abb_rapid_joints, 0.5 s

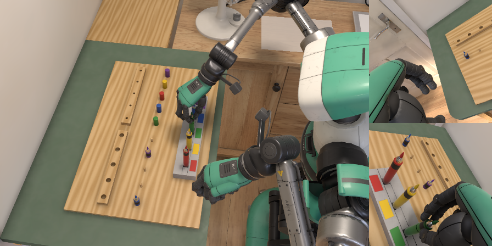R joints 138 53 -112 124 -92 53 -143, 485 -77 118, 0 0 -100, 80 61 0, 11, tips 15 33 125, 24 58 126, 6 60 125, -10 40 66, -22 39 60. L joints 137 77 -70 132 97 -106 62, 381 249 280, 0 -1 -100, -99 -15 1, 42, tips 15 -18 124, 23 -75 125, 6 -75 125, -10 -40 66, -21 -39 59. Torso joints 150. Base. Camera 387 698 1121, 9 -59 -80, -99 -15 0
T_ROB_R: MoveAbsJ [138.1,53.4,-111.9,124.0,-92.1,52.6,-143.3], vmax, fine, tool0;
T_ROB_R: g_MoveTo 10.7;
T_ROB_R: Set_thumb [14.6,32.9,124.6];
T_ROB_R: Set_index [24.1,57.7,125.7];
T_ROB_R: Set_middle [6.1,59.6,125.2];
T_ROB_R: Set_ring [-9.9,40.1,66.3];
T_ROB_R: Set_little [-21.6,39.1,59.5];
T_ROB_L: MoveAbsJ [136.7,76.6,-70.4,131.7,97.0,-106.0,62.5], vmax, fine, tool0;
T_ROB_L: g_MoveTo 41.8;
T_ROB_L: Set_thumb [15.1,-18.1,124.3];
T_ROB_L: Set_index [23.4,-74.8,125.5];
T_ROB_L: Set_middle [6.3,-75.0,125.2];
T_ROB_L: Set_ring [-10.3,-40.2,66.3];
T_ROB_L: Set_little [-21.3,-39.5,59.1];
Set_torso [149.8];
Set_base [0.0,0.0,0.0];

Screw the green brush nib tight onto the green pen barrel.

T_ROB_R: MoveAbsJ [142.9,42.0,-113.9,126.0,-103.1,70.7,-94.3], vmax, fine, tool0;
T_ROB_R: g_MoveTo 0.0;
T_ROB_R: Set_thumb [15.6,41.5,122.6];
T_ROB_R: Set_index [23.0,53.9,124.3];
T_ROB_R: Set_middle [6.1,57.3,124.1];
T_ROB_R: Set_ring [-9.9,40.1,63.8];
T_ROB_R: Set_little [-20.6,39.1,56.5];
T_ROB_L: MoveAbsJ [136.7,76.6,-70.4,131.7,97.0,-106.0,62.4], vmax, fine, tool0;
T_ROB_L: Set_thumb [15.2,-17.3,123.9];
T_ROB_L: Set_index [23.4,-74.9,125.4];
T_ROB_L: Set_middle [6.2,-75.0,125.1];
T_ROB_L: Set_ring [-10.3,-40.3,66.4];
T_ROB_L: Set_little [-21.0,-39.5,59.1];
